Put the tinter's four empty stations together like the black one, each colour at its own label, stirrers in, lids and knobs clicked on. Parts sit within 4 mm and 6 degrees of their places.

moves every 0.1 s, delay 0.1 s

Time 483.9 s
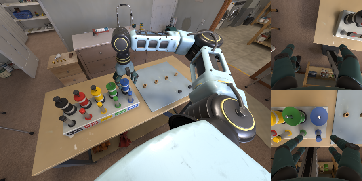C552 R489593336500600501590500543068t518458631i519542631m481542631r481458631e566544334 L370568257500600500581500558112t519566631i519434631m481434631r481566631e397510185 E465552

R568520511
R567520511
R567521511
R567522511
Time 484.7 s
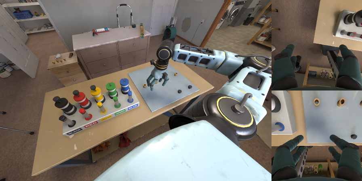C552 R534608345500600500590500543067t518458631i519542631m481542631r481458631e601553308 L369568257500600500581500558112t519566631i519434631m481434631r481566631e396510186 E465552

R565525510e520507459
R565526510e514504465
R564527510e511503469
R563529510
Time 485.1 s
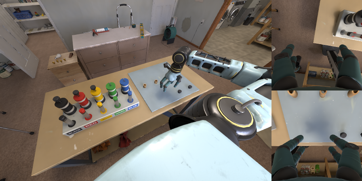C552 R556616349500600500590500543067t518458631i519542631m481542631r481458631e609555293 L369568258500600500581500558112t519566631i519434631m481434631r481566631e396510186 E465552

R562530510
R558531509
R551531508
R538528506
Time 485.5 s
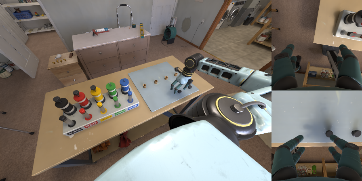C552 R578627352500600500590500543067t518458631i519542631m481542631r481458631e611556286 L369569258500600500581500558112t519566631i519434631m481434631r481566631e396510186 E465552

R525524504e500502500
R513515502e499504503
R505507500
hold
